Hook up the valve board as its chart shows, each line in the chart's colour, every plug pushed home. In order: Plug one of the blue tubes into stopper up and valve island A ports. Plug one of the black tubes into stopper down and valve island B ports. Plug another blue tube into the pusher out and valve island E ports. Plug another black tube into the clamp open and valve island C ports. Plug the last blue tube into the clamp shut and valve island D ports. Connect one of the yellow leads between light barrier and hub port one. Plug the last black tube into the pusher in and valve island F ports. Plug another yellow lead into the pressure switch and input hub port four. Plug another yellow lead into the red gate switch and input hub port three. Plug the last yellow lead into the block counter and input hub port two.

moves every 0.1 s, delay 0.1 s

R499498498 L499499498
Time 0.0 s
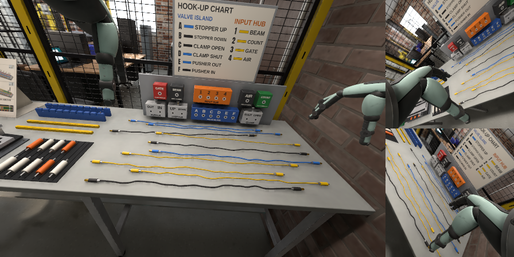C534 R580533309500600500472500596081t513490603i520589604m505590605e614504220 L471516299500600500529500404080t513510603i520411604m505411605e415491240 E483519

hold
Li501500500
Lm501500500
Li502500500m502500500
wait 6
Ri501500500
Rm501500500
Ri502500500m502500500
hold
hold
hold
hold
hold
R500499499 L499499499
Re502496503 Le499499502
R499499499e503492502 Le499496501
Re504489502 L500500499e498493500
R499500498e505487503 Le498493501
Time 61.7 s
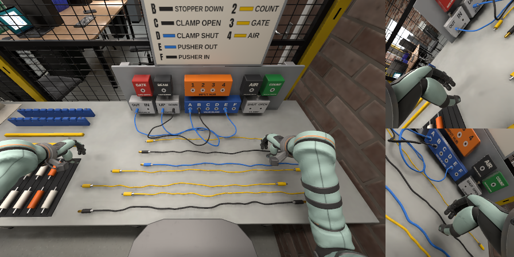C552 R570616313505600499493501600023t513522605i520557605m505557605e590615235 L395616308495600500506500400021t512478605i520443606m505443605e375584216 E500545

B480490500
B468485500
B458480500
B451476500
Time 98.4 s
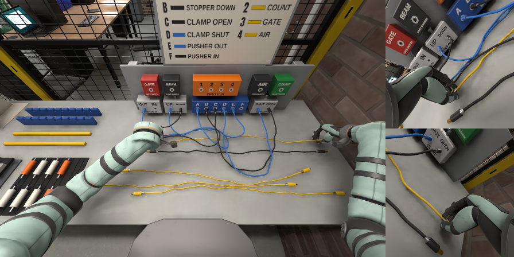C552 R634623330505600502498498600006t513528604i521545605m505548605e605604244 L465623329494600500508501400005t512471605i520454606m505452606e411604266 E500545

R466462487502484503500 L502461491501517499500
R462464492502484503500 L500462494500518499500
R457467497502484503500e507493504 L500467497500517499500
R454471499502484503500e504494508 L500471499501517499500
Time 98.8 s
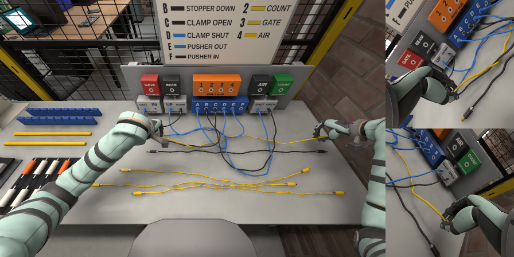C552 R620608324502600506477495597006t513528604i521545605m505547605e609602240 L467607325496600503484502401005t512471605i520454606m504452606e407600270 E500545

R451476501502484503500e503495511 L501475501501517499500
R449479503502484503500e500495514 L502479503501517499500
R448482504502484503500e497496517 L503482505501516499500
R448485505502485503500e494498519 L503485505501516499500
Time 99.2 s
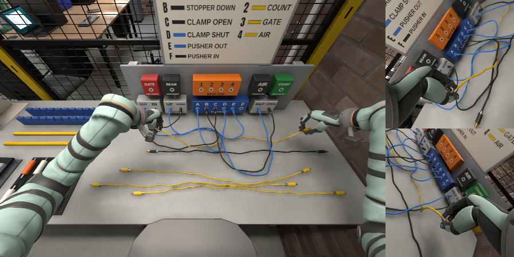C552 R599598325498600509455491589006t513528604i521545605m505547605e610600244 L468596326498600505459504409005t512471605i520454606m504452606e404594274 E500545

R447487506503485503500e491499522 L503487506501516499500
R447487506503485503500e488499524 L504488507502515499500
R447488507502485503500e485499526 L504489508502515499500
R447489508502485503500e482500528 L504490508501515498500
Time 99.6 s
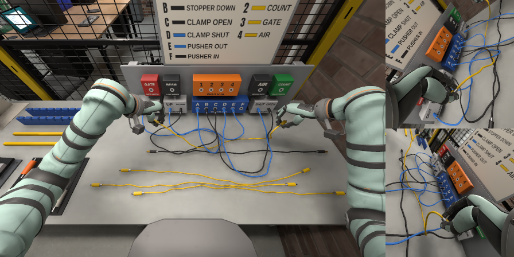C552 R576592328492599511436487576006t513528604i521545605m505547605e607599253 L470591329501600507438506422005t512471605i520454606m504452606e404591276 E500545

R447490508503486503500e478500528 L505492509501515498500
R447491509503486503500e475500528 L505492511501515499500
R448492509502486503500e472499528 L504492513501515499500
R448493510502486502500e469498527 L504493515502515499500
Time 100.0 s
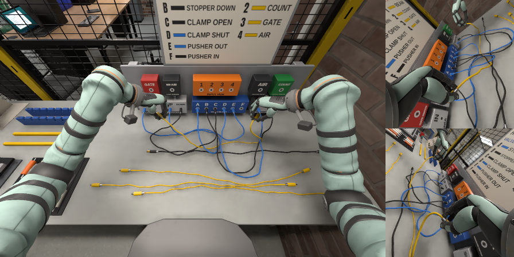C552 R553589332487598512422482560006t513528604i521545605m505547605e598598265 L473587333504600508422508438005t512471605i520454606m504452606e407589280 E500545

R448494511503486502500e467497527 L505494516502515499500
R448495513503486503500e465497525 L505495518501515499500
R449496515503486503500e462495524 L505497522501514499500
R451497516503487502500e461492522 L504498525502514500500
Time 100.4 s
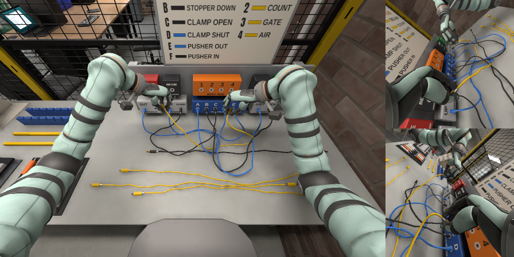C552 R530587337481598511412478541006t513528604i521545605m505547605e584597276 L475585341508599508410510459005t512471605i520454606m504452606e412586285 E500545

R457500518502489502500e464491519 L504500526502513500500
R465502519502490502500e468490516 L504502526501510499500
R477504518502494501500e475491512 L503504523501506499500
R487505516502497501500 L502505519501503500500
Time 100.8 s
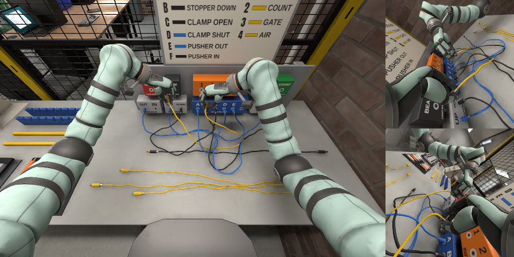C552 R511588346477597510406475524006t513528604i521545605m505548605e569593285 L477586353510599507403512477005t512471605i520454606m504452606e420581291 E500545

R494502509 L501503510
R499499502 L500499502
L499498499501500500500
hold
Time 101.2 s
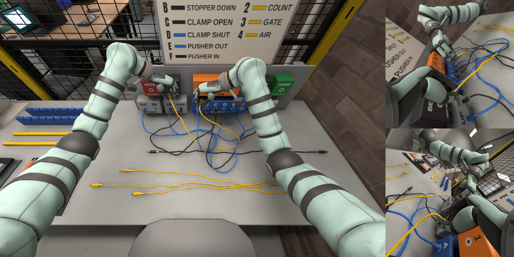C552 R508589350476596510406474521006t513528604i521545605m505547605e565591286 L478588359511599507403512480005t512471605i520453606m504452606e424578293 E500545

hold
hold
hold
R501498499 L501498498
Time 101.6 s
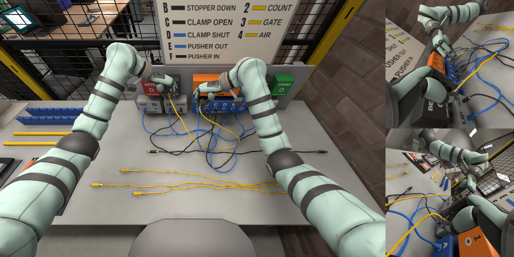C552 R508590350476596511406474521006t513528604i521545605m505547605e565591287 L478588359511599508403512480005t512471605i520453606m504452606e424579293 E500545

R502498499
hold
hold
hold
